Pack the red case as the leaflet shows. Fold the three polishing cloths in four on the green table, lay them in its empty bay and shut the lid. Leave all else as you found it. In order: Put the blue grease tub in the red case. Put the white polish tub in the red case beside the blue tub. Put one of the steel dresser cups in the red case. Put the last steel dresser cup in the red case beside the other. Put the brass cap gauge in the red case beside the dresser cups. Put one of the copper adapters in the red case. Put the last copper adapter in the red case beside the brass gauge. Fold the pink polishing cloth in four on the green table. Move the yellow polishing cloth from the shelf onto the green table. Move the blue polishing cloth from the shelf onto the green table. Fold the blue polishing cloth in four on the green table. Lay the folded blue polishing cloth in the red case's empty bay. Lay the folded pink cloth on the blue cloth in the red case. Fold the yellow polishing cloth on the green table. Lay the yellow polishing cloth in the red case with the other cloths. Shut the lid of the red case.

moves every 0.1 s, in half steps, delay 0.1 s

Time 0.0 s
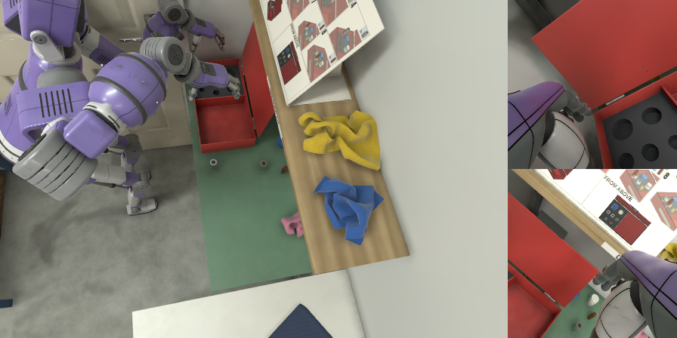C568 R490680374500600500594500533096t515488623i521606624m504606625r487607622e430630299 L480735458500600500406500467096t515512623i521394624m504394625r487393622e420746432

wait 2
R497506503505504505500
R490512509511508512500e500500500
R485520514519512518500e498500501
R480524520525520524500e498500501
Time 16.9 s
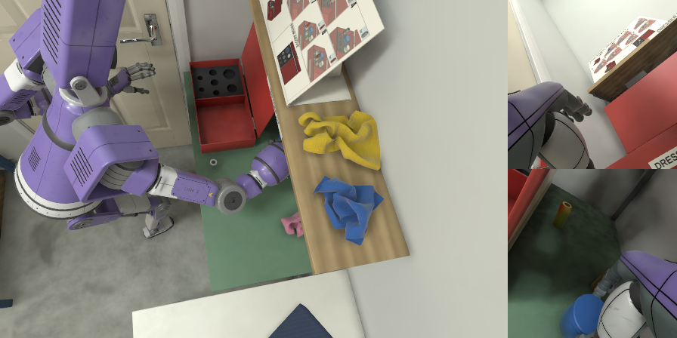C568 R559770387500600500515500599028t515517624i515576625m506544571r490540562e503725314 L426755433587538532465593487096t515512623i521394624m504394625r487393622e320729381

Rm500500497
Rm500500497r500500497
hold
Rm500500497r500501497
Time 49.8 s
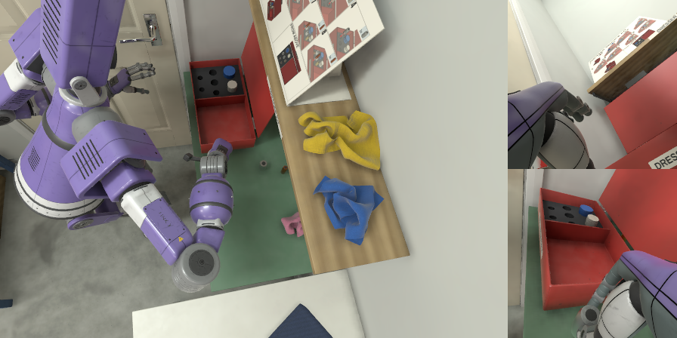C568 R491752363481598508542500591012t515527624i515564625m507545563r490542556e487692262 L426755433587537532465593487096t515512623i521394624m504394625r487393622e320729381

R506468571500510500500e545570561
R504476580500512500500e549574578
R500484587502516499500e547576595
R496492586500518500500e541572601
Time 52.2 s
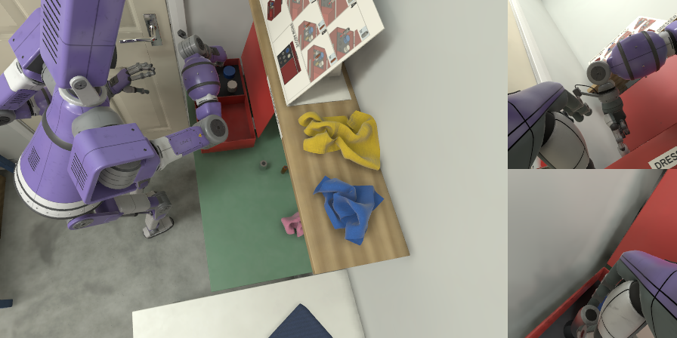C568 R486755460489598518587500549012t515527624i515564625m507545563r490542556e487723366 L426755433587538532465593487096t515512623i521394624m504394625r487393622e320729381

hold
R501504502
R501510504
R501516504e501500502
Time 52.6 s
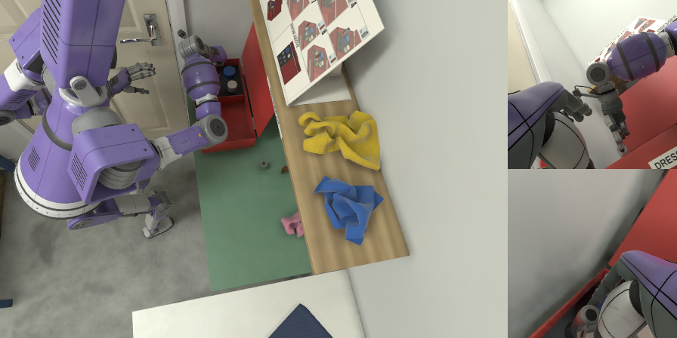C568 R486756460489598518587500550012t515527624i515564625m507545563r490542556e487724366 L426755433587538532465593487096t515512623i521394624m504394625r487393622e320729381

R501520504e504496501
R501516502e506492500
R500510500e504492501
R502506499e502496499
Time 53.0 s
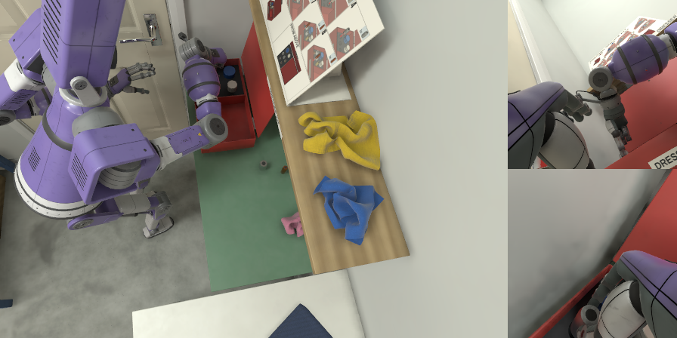C568 R486759461489598518587500550012t515527624i515564625m507545563r490542556e488723366 L426755433587538532465593487096t515512623i521394624m504394625r487393622e320729381

Re502498499
hold
hold
hold
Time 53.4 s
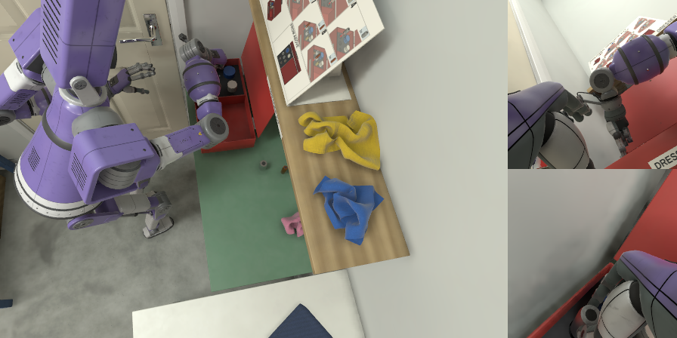C568 R486760461489598518587500550012t515527624i515564625m507545563r490542556e488722366 L426755433587538532465593487096t515512623i521394624m504394625r487393622e320729381

R500500500
R500502500
R500506500499502498500
R500508500
R498508501500500500500
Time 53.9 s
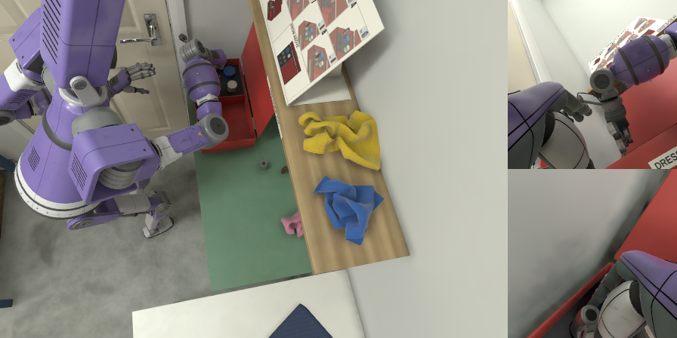C568 R486761461490598518587500549012t515527624i515564625m507545563r490542556e487723366 L426755433587538532465593487096t515512623i521394624m504394625r487393622e320729381

R498508501
R499508498
R499508498
R500508500
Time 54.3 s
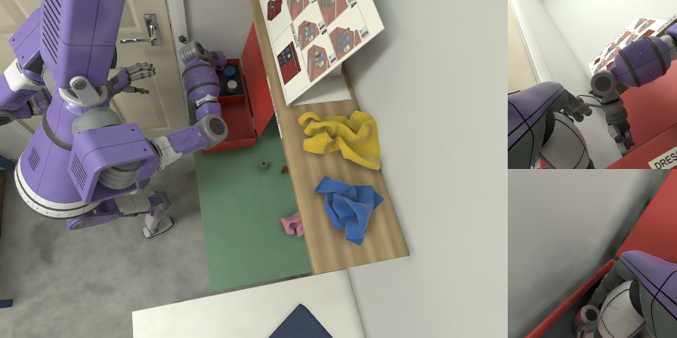C568 R486763461490598518587500549012t515527624i515564625m507545563r490542556e487724366 L426755433587538532465593487096t515512623i521394624m504394625r487393622e320729381

R500506500
R500506500
R500508500
R500510500
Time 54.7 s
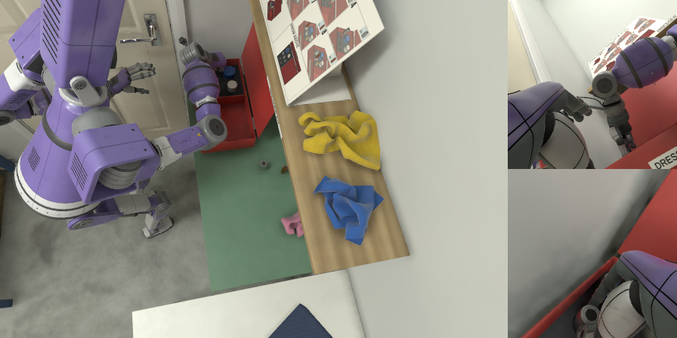C568 R486765461490598518587500549012t515527624i515564625m507545563r490542556e487725366 L426755433587538532465593487096t515512623i521394624m504394625r487393622e320729381

R500508500
R500506500
hold
R500502500
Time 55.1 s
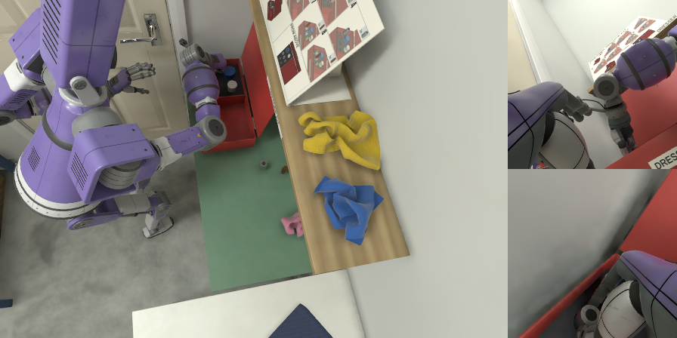C568 R486766461490598518587500549012t515527624i515564625m507545563r490542556e486725366 L426755433587538532465593487096t515512623i521394624m504394625r487393622e320729381

R500498500
hold
hold
hold
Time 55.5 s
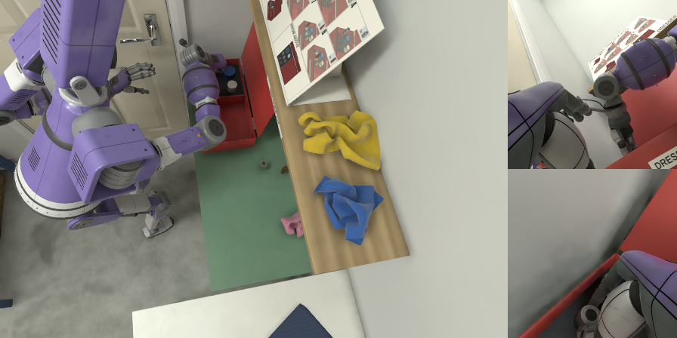C568 R486766461490598518587500549012t515527624i515564625m507545563r490542556e486725366 L426755433587538532465593487096t515512623i521394624m504394625r487393622e320729381

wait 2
R500500500t500507498i501492498
Rt500501500i500499500
Rt500499500i500501500
Rt500499500i500502500
Rt500498500i500502500
Rt500498500i500503500
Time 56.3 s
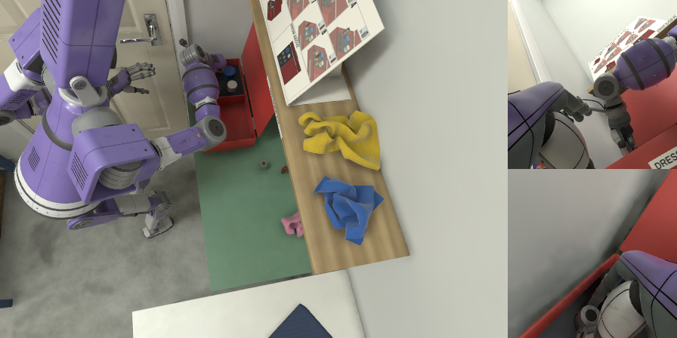C568 R486766461490598518587500549016t515524624i515566626m507545563r490542556e486725366 L426755433587538532465593487096t515512623i521394624m504394625r487393622e320729381

Rt500495500i500507500m500499504r500499504
Rt500496500m500498507r500498506
Rt500498500m499498507r500498506
Rm499500506r500499505
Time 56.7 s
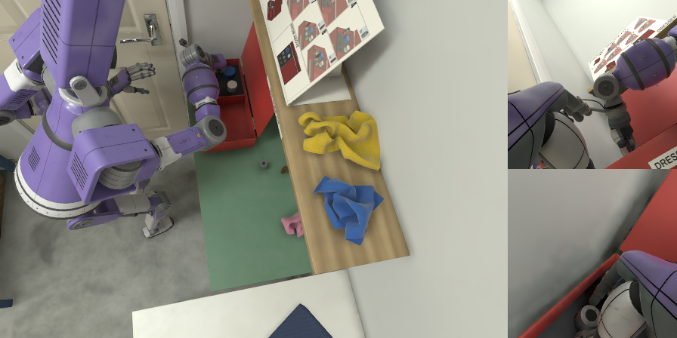C568 R486766461490598518587500549023t515520624i515573626m506542570r490540562e486725366 L426755433587538532465593487096t515512623i521394624m504394625r487393622e320729381

Rm500501504r500500504
Rm500500502
Rm500501502
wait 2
R500492500
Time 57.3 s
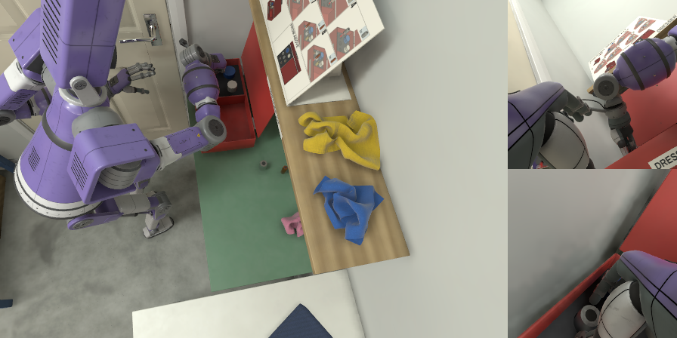C568 R486766461490598518587500549023t515520624i515574626m506544574r490540566e486725366 L426755433587538532465593487096t515512623i521394624m504394625r487393622e320729381

R501482498
R504470491
R506462482498498499500
R510462460498496499500
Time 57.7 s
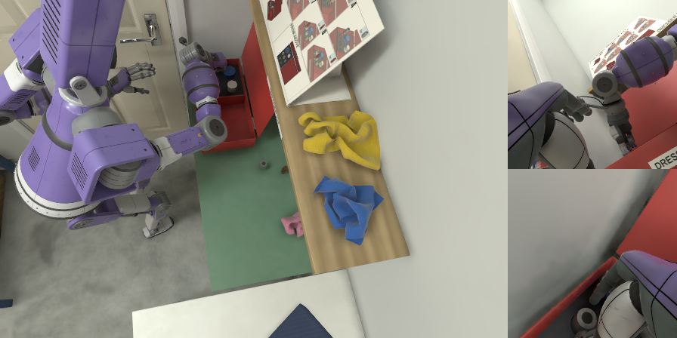C568 R486761459490598518587500549023t515520624i515574626m506544574r490540566e488724365 L426755433587538532465593487096t515512623i521394624m504394625r487393622e320729381

R515466440495494497500
R523472422493494498500e546492440
R524476417493492498500
R525482413493492498500
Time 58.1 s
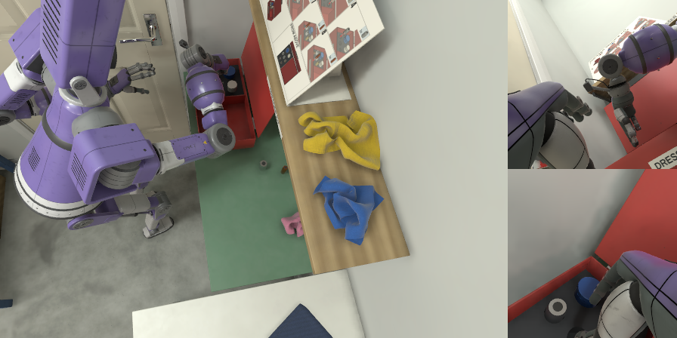C568 R490754446492599515585499553023t515520624i515574626m506544574r490540566e497723353 L426755433587537532465593487096t515512623i521394624m504394625r487393622e320729381

R524486411493492496500
R524494411493490496500
R527498412495490497500e529490414
R528500408495490497500e527486406
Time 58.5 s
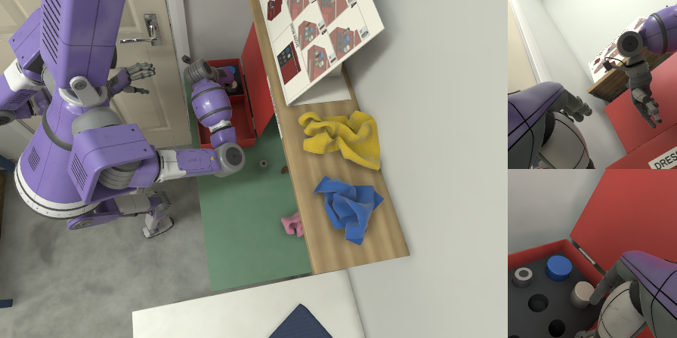C568 R496752424494599510581499559023t515520624i515574626m506544574r490540566e504722335 L426755433587537532465593487096t515512623i521394624m504394625r487393622e320729381

R528500408493490498500e519486406
R526500410493490498500e512484404
R528500410495490497500e507478401
R528500410495490497500
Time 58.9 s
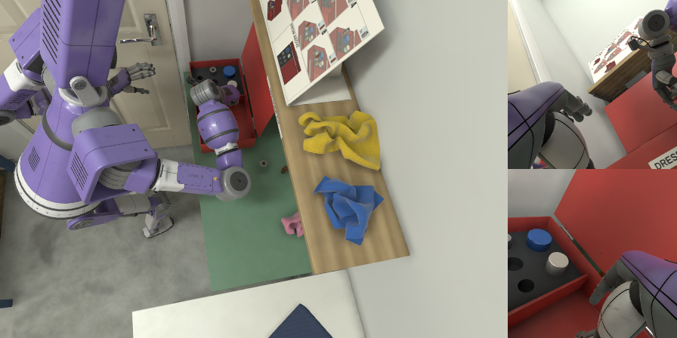C568 R501752407496600506576499564023t515520624i515574626m506544574r490540566e506718313 L426755433587538532465593487096t515512623i521394624m504394625r487393622e320729381

R527500412495490497500
R528500410495490497500
R527500412495490497500
R531504413495490497500
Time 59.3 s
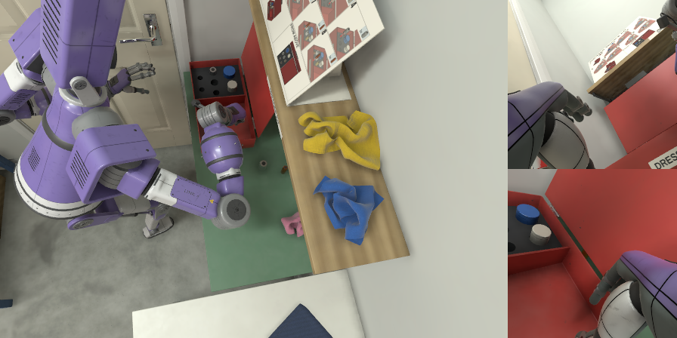C568 R507752385498600502571500571023t515520624i515574626m506544574r490540566e504712292 L426755433587537532465593487096t515512623i521394624m504394625r487393622e320729381

R538506418495490497500
R551512427498492499500
R562516436498492499500
R568518445500492500500
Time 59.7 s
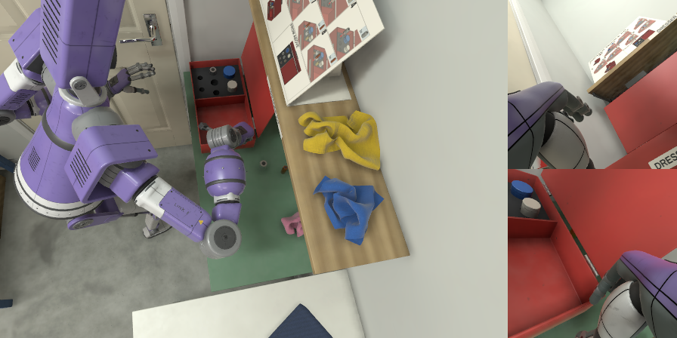C568 R516754370500600500566500575023t515520624i515574626m506544574r490540566e497702275 L426755433587537532465593487096t515512623i521394624m504394625r487393622e320729381

R575522447500494500500
R572524460500496500500
R570526476500496500500
R555522490e506502509
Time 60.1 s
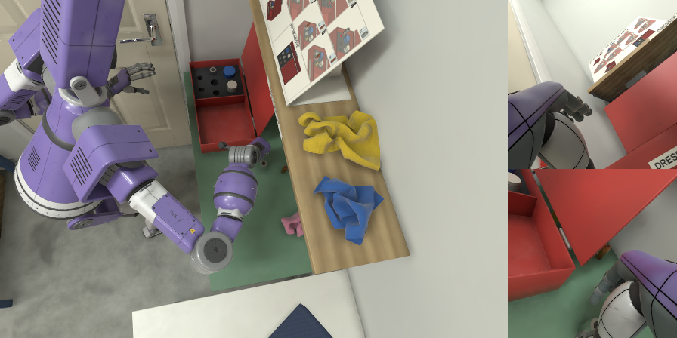C568 R531758360500600500563500578023t515520624i515574626m506544574r490540566e494699270 L426755433587537532465593487096t515512623i521394624m504394625r487393622e320729381

R537516499e509502512
R519506501
hold
hold
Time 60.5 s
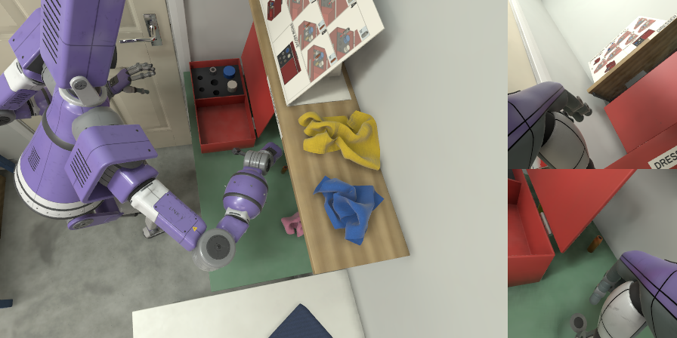C568 R538761359500600500562500578023t515520624i515574626m506544574r490540566e495699272 L426755433587537532465593487096t515512623i521394624m504394625r487393622e320729381

hold
hold
R500506500t500497500i500502500
R500512500
R500520500
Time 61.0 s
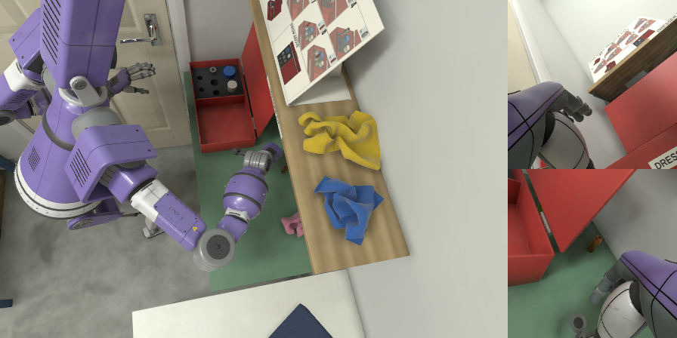C568 R538762359500600500562500578026t515518624i515575626m506544574r490540566e495700272 L426755433587538532465593487096t515512623i521394624m504394625r487393622e320729381

R501526502
R501530502
R500528500
R501522498
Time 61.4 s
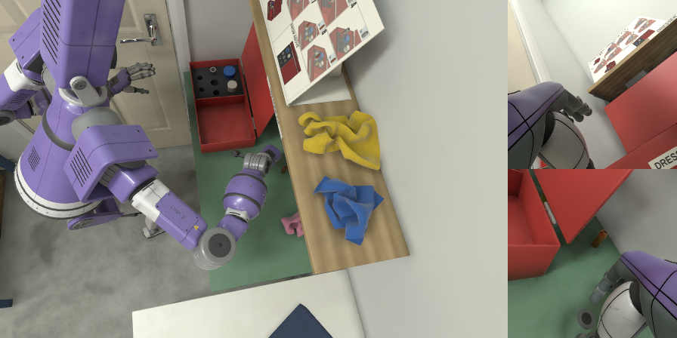C568 R538769360500600500562500578027t515517624i515576626m506544574r490540566e495702273 L426755433587538532465593487096t515512623i521394624m504394625r487393622e320729381

R500516500
hold
hold
hold
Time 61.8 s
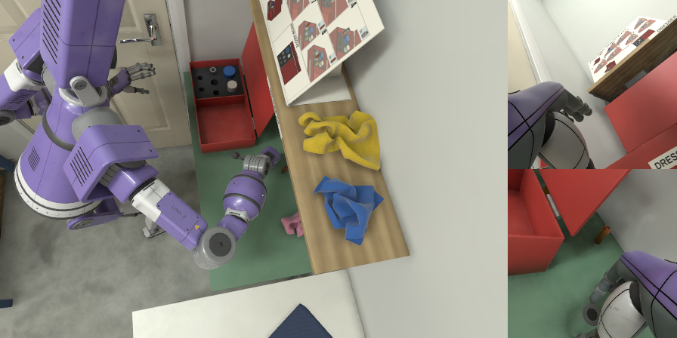C568 R538770360500600500562500578027t515517624i515576626m506544574r490540566e495703273 L426755433587538532465593487096t515512623i521394624m504394625r487393622e320729381

Rt500506500i500493500
hold
Ri500493499
Rt500504500i500493499
Rt500504500i500494500
